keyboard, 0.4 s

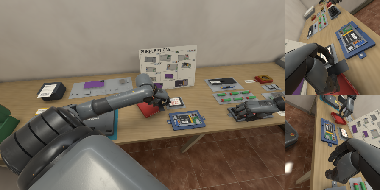R 532 506 279, 1 100 0, -93 1 38, 21, tips 17 28 124, 25 66 125, 6 66 125, -14 66 121. L 111 539 387, 0 100 0, -96 0 -28, 14, tips 17 -25 109, 26 -65 109, 6 -45 65, -13 -42 58. Base. Head 36 49. Camera 606, 0 76 66, 100 0 0

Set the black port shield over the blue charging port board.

L> d70 f21 s50 e2 x14
